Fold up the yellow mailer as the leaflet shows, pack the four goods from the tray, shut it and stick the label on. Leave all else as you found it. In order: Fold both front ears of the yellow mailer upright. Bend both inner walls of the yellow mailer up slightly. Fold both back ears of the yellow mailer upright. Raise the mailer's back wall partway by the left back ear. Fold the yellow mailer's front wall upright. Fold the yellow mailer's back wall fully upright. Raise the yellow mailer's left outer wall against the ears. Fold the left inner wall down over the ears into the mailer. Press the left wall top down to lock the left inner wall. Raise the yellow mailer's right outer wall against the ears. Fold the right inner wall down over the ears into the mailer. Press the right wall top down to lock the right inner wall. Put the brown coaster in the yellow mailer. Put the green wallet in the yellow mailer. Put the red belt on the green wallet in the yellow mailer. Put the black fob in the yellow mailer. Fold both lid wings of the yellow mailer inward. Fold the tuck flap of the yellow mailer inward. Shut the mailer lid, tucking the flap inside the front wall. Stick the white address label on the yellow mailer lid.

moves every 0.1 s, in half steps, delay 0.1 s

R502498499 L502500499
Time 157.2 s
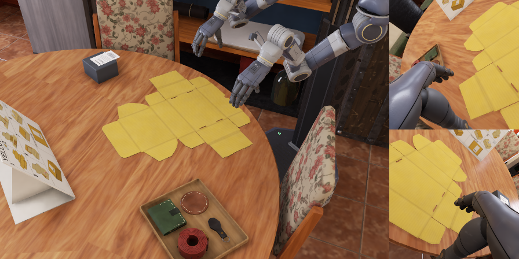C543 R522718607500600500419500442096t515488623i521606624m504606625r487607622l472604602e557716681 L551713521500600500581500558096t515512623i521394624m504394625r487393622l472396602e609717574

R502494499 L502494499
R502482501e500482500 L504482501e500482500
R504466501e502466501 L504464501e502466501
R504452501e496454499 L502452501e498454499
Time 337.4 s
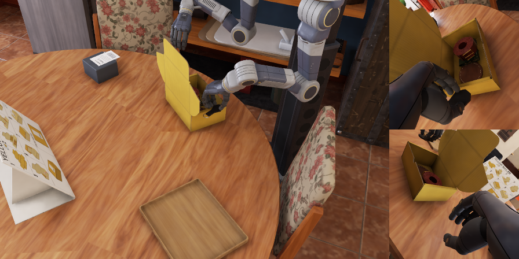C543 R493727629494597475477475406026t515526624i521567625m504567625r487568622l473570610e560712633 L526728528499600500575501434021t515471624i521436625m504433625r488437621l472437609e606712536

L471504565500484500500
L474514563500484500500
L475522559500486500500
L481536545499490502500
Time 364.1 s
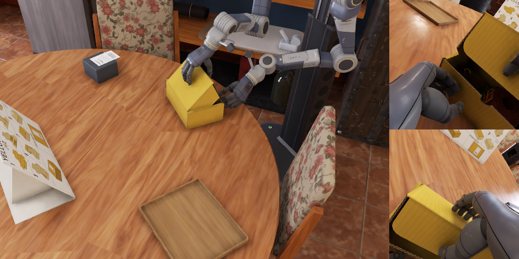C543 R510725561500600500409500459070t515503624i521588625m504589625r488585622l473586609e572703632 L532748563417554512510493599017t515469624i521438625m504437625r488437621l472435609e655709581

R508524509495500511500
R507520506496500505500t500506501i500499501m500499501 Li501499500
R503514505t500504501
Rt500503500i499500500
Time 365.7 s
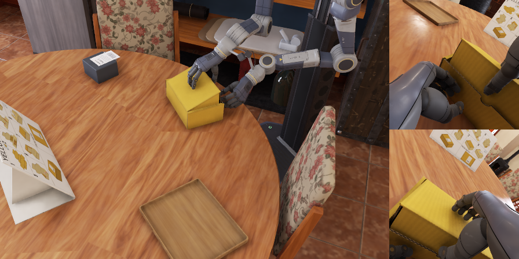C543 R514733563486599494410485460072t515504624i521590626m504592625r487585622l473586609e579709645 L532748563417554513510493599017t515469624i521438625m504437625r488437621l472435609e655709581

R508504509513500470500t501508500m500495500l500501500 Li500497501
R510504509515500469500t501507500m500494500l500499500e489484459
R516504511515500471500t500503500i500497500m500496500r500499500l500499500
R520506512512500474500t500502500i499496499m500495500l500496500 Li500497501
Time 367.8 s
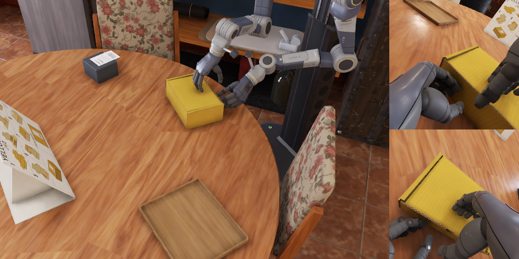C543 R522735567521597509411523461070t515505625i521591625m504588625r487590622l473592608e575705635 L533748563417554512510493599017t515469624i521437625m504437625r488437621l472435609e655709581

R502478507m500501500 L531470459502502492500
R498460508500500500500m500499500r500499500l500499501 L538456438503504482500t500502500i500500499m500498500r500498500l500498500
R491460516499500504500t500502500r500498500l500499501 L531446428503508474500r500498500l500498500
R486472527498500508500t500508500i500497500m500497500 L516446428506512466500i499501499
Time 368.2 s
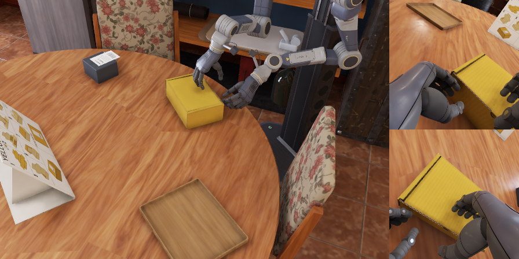C543 R522731568522597510411524461069t515505625i521588626m504588625r487590622l473591608e575704634 L538742554421559514511491599019t515470624i522434626m504437625r488436622l472434609e659707585

R479480536497500510500t500501500i500501500m500499500r500496500l500497501 L505448433509514461500t500503500i499499500m500497500r500497500l500497500
R472484546496500513500t500506500i500497500m500497500l500497500 L499448431508518457500
R466488559496500520500t500502500i500497500m500496500r500496500l500496500 L497444424505526454500i500498500
R462490568496500522500t500503500i500497500m500496500r500497500l500497500 L493450436495540461500t500502500m500498500r500499500l500498500
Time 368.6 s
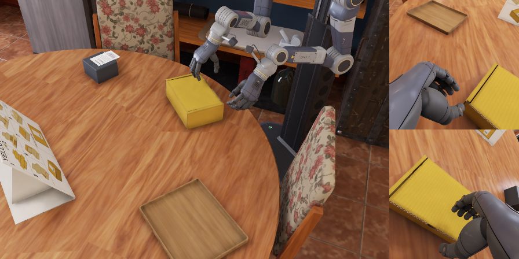C543 R518726575514599507410516460063t515509625i521587626m504586625r487586622l473588610e575706638 L541731538442578525516482597024t515473624i521434625m504433625r488433622l472431609e646711578

R461490570494500521500t500503500i500497500m500496500r500496500l499497500 L488464455486554475500i500498500r500498500
R463490571494500521500t500503500i500496500m500496500r500496500l499497500 L484478470479566488500
R463490571494500521500t500503500m500496500r500496500l500496500 L481482478474574495500t500502500i500498500m500499500l500499500
R462490568496500522500t500504500i500496500m500496500r500496500l500496500 L480486484473576499500i500499500
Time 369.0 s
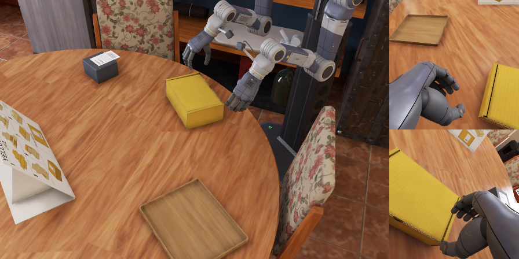C543 R508724590498600504408500460054t515513625i521583626m504581626r488581622l472583609e579710650 L539723527470589533548484586028t515474624i521432625m504432625r488431622l472429609e627711567

R462492568496500522500t500501500i500499500m500499500r500495500l500495500 L477488485471578498500i500499500m500499500r500499500l500499500
R462492566494500521500t500506499i500496499m500498499 L475488485471580498500l500499500
R463492562495500519500t500504500i500495500m500496500r500497500l500497500 L477488485473580501500t500501500i500499500m500499500r500499500l500498500
R471494550496500515500i500495500 L481488486475574501500l500499500
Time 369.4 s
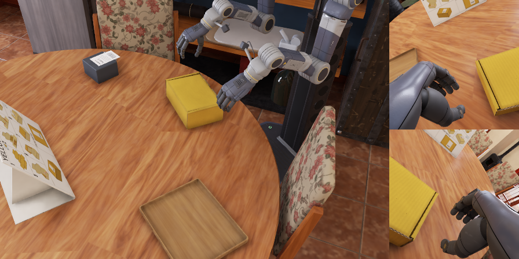C543 R499722604482598500410484460047t515516625i521579626m504578625r488576622l473578609e584712661 L535721523490596526588496547030t515476624i521431625m504431625r487430622l472428609e619709558

R481496536497500512500t500503500i500498500m500499500 L483488487475568499500
R492496521t499500500i500498500m500499500 L486490490480554498500
Rt499500500 L492494491487536501500
R502500501499502502500 L497496497494520500500
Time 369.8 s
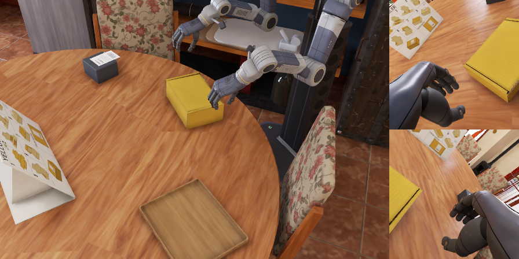C543 R494721612474597497412475460039t515520624i521575625m504575625r488575622l473576609e588712666 L531719519500599512600500499032t515476624i521430625m504430625r487429622l472427609e612704549

R502500501
hold
hold
hold
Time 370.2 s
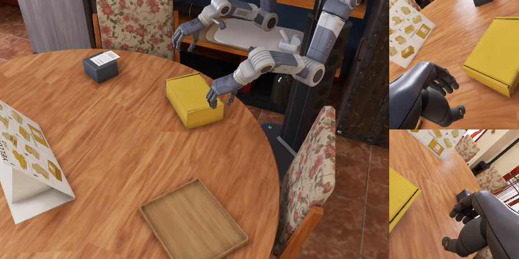C543 R494721612473596497412474461039t515520625i521574626m504574625r488575622l473576609e588712666 L530718519501600509599500490032t515476624i521430625m504430625r487429622l472427609e611703547

R502498501
Re495510490 Le491508502
Re490522485 Le488516499
Re487530482 L499496502e486520492
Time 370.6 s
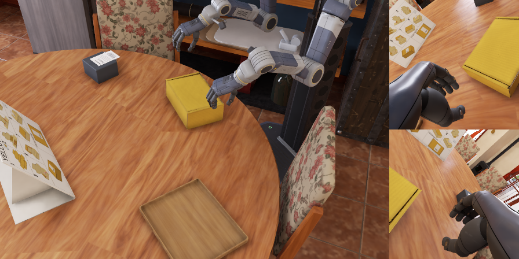C543 R494721612473596497411474461039t515520625i521574626m504574625r488575622l473576609e588713666 L530719519501600509600500490032t515476624i521430625m504430625r487429622l472427609e611703547

R499496502e485532479 Le487522488
Re484534477 Le487524486
Re482534474 Le487524488
Re484532477 L504498501e487524488
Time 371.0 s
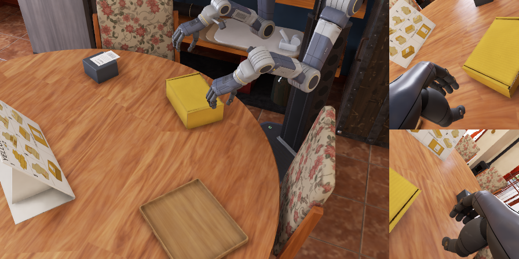C543 R494721612473596497411474461039t515520625i521574626m504574625r488575622l473576609e585720662 L530718519501600509600500490032t515476624i521430625m504430625r487429622l472427609e608709545

Re485528479 Le489520488
R501500502e488522484 L502500501e490514491
Re491512489 Le493508494
hold
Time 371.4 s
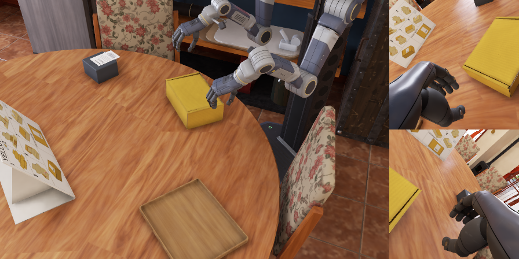C543 R494721612473596497411474461039t515520625i521574626m504574625r488575622l473576609e582726658 L530718519501600509600500490032t515476624i521430625m504430625r487429622l472427609e606713543

hold
R501498502
R492494506502498501500
R475488514501496502500t500501500m500499500r500499500
